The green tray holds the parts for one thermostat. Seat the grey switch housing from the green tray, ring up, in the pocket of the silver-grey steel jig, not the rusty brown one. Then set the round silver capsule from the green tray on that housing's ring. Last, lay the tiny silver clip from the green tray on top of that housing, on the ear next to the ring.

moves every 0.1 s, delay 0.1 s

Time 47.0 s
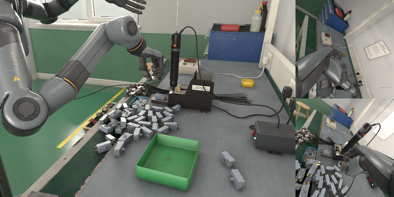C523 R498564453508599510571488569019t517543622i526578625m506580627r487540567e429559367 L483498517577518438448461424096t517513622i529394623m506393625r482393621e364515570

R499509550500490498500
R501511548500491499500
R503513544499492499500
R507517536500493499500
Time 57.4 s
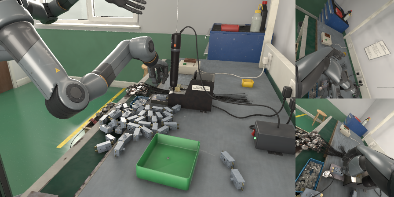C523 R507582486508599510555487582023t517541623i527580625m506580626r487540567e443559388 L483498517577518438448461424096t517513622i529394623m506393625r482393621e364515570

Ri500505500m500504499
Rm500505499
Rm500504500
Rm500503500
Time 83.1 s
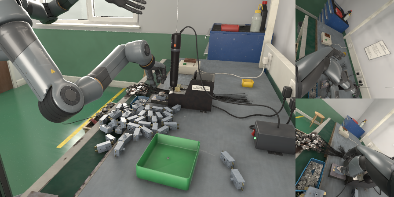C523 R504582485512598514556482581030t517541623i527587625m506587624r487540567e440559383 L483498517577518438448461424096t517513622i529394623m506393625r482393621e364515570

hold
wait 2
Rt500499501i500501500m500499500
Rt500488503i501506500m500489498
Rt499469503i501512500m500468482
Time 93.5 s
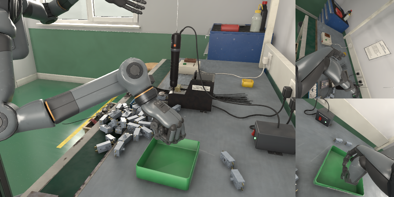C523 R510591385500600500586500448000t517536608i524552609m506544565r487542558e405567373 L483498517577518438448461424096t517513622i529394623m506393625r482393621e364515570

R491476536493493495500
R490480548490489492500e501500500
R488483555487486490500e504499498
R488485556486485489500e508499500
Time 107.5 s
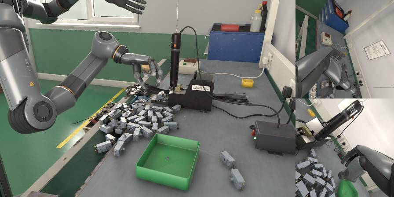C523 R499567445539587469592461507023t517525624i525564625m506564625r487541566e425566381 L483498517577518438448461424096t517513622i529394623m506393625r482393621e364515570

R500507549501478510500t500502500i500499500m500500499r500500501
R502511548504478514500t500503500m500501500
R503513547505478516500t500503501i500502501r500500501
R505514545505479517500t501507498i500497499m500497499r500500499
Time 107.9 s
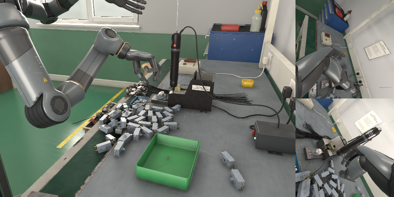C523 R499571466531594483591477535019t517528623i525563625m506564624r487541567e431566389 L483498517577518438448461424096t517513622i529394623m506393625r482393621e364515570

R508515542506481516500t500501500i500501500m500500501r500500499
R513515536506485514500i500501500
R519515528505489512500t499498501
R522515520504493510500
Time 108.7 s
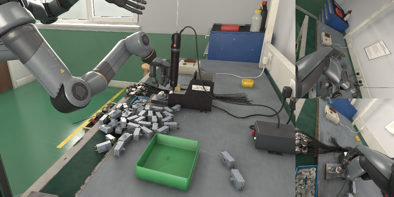C523 R511584487507600498582496557017t517530624i525564625m506564625r487540566e441562402 L483498517577518438448461424096t517513622i529394623m506393625r482393621e364515570

hold
R500501499
hold
hold
R500504500500499501500
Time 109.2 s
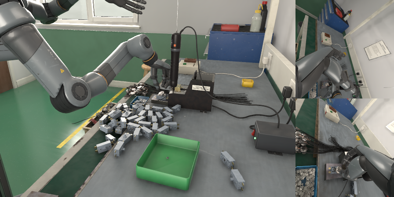C523 R511585487507600498582495557017t517530624i525564625m506563625r487540566e440562402 L483498517577518438448461424096t517513622i529394623m506393625r482393621e364515570

R500508501500498501500
R500510500500498500500
R500509500501498500500e500500495
R500505500
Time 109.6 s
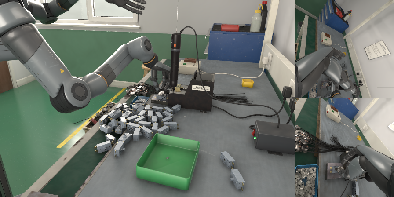C523 R511588487506600498581496559017t517530624i525564625m506564625r487540566e440562401 L483498517577518438448461424096t517513622i529394623m506393625r482393621e364515570

R500502500500500500500
hold
hold
hold
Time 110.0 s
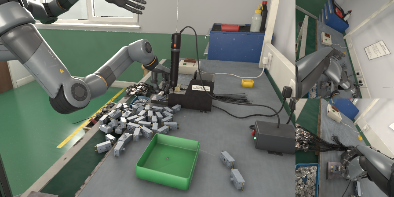C523 R511590487506600499580496559017t517530624i525564625m506564625r487540566e440562400 L483498517577518438448461424096t517513622i529394623m506393625r482393621e364515570

R500501500
R500502500
R500503500
R500503500
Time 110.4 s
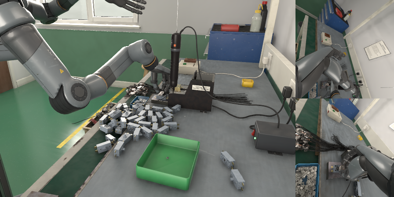C523 R511590487506600499580496559017t517530624i525564625m506564625r487540566e440562400 L483498517577518438448461424096t517513622i529394623m506393625r482393621e364515570

R500503500
R501503500
R501503500
R500502501
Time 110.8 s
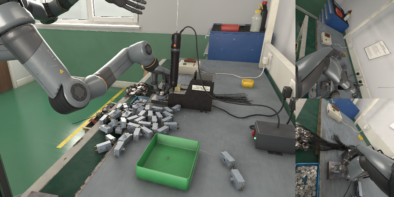C523 R511592488506600499580496559017t517530624i525564625m506563625r487540566e440562400 L483498517577518438448461424096t517513622i529394623m506393625r482393621e364515570

R500501501
R501501502
R501501502
R500501502
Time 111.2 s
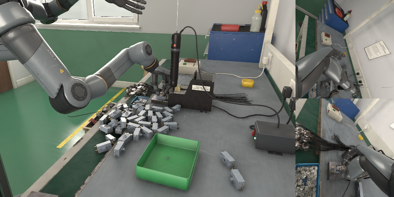C523 R512592488506600499580496559017t517530624i525564625m506563625r487540566e440562401 L483498517577518438448461424096t517513622i529394623m506393625r482393621e364515570

R500501503m500501500
hold
R500501501m500501499
R500502499
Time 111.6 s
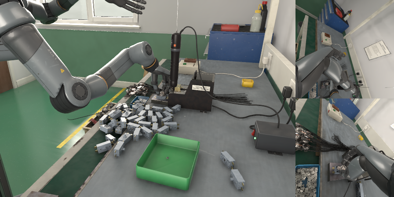C523 R512592489506600499580496559018t516530624i525564625m506564624r487540566e440562402 L483498517577518438448461424096t517513622i529394623m506393625r482393621e364515570

Rt501501500
hold
Rm500500501
hold
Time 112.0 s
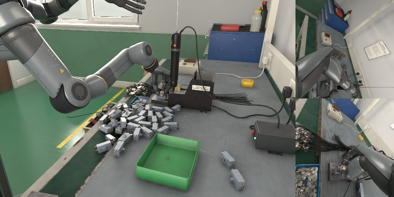C523 R511592489506600499580496559018t516530624i525564625m506564624r487540566e440562401 L483498517577518438448461424096t517513622i529394623m506393625r482393621e364515570

hold
hold
hold
hold
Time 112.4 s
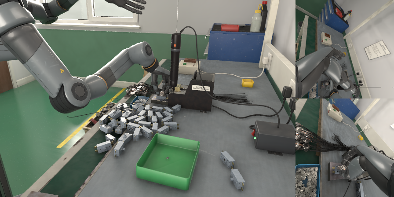C523 R511592489506600499580496559018t517530624i525564625m506564625r487540566e440562401 L483498517577518438448461424096t517513622i529394623m506393625r482393621e364515570

Rt501500500
hold
hold
Rt501501500
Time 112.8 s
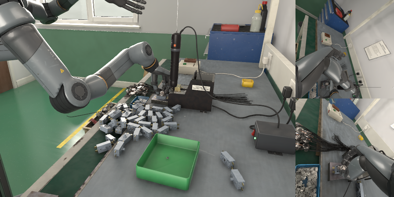C523 R511592489506600499580496559018t517530624i525564625m506564625r487540566e440562401 L483498517577518438448461424096t517513622i529394623m506393625r482393621e364515570

hold
R500500500
R500499500
R501497500
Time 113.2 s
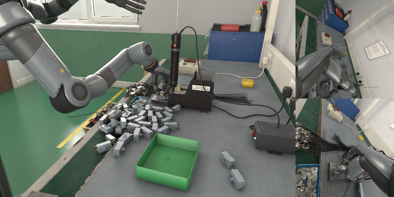C523 R511592489506600499580496559017t517530624i525564625m506564625r487540566e440562401 L483498517577518438448461424096t517513622i529394623m506393625r482393621e364515570

R500495500
R500494500
R499494499
R499495498t499499500
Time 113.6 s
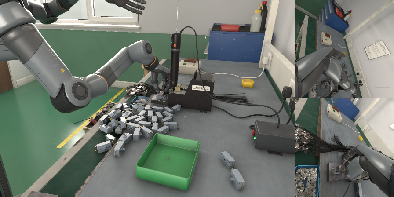C523 R511590489506600499580496559017t518530624i525564625m506564625r487540566e441562401 L483498517577518438448461424096t517513622i529394623m506393625r482393621e364515570

R499497498
hold
hold
hold
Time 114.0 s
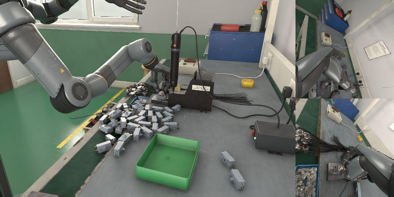C523 R511589488506600499580496559018t517530624i525564625m506564625r487540566e441562401 L483498517577518438448461424096t517513622i529394623m506393625r482393621e364515570

hold
hold
hold
hold
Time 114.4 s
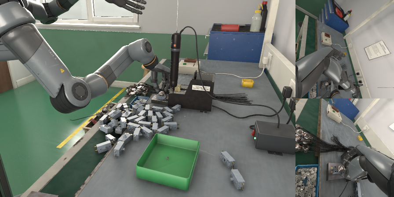C523 R511589488506600499580496559018t517530624i525564625m506564625r487540566e441562401 L483498517577518438448461424096t517513622i529394623m506393625r482393621e364515570

hold
hold
hold
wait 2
R499499498t500501500m500499500
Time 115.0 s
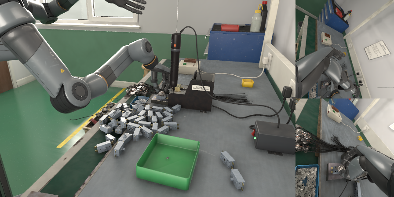C523 R511589488506600499580496559018t517530624i525564625m506564625r487540566e441562401 L483498517577518438448461424096t517513622i529394623m506393625r482393621e364515570

R499499498500499500500t501506499i500497500m500497499
R499500498t500502500i500498500m500498500
Rt500506499i500497499m500497499
Rt500499500i500501500m500500501
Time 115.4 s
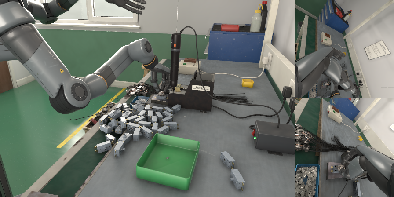C523 R511589488506600499580496560012t517533623i525562625m506562624r487540566e440562400 L483498517577518438448461424096t517513622i529394623m506393625r482393621e364515570

Ri500501500m500501500
hold
R500501500499500500500
R500502500497501501500
R500503500
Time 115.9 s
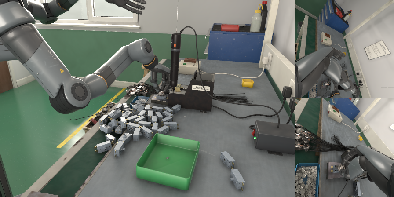C523 R511590488506600497580497560014t517532623i525562624m506562624r487540566e441562401 L483498517577518438448461424096t517513622i529394623m506393625r482393621e364515570

R500503501
R500503501
R501503501
R501503500
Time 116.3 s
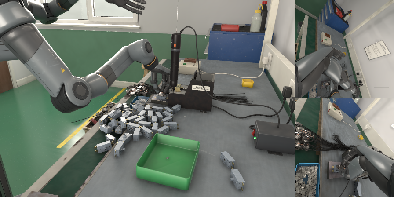C523 R511591488505600496580498559014t517532623i525562624m506562624r487540566e441562402 L483498517577518438448461424096t517513622i529394623m506393625r482393621e364515570

R501503501
R501503501
R501503501
Rm500500501
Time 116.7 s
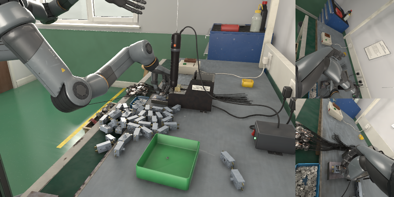C523 R511592488505600496580498559013t517532623i525562624m506561624r487540566e441562402 L483498517577518438448461424096t517513622i529394623m506393625r482393621e364515570

R500503500
R500504500m500501502
Rm500502502
hold
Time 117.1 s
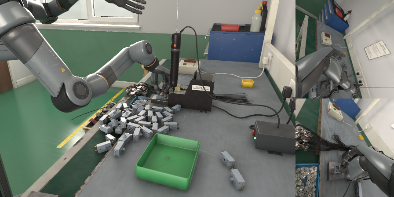C523 R512592489506600496580498559013t517532623i525562624m506560624r487540566e441562402 L483498517577518438448461424096t517513622i529394623m506393625r482393621e364515570

Rm500503502
Rm500504502
hold
hold
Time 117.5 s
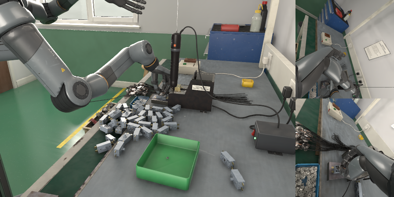C523 R512592489506600496580497559013t517532623i525562624m506560624r487540566e441562402 L483498517577518438448461424096t517513622i529394623m506393625r482393621e364515570

Rm500505502
hold
Rm500505503
hold
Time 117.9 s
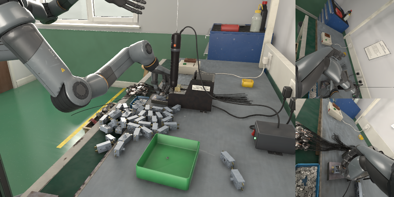C523 R512592489506600496580498559013t517532623i525562624m506561624r487540566e441562402 L483498517577518438448461424096t517513622i529394623m506393625r482393621e364515570

Rm500505503
Rm500505503
hold
hold
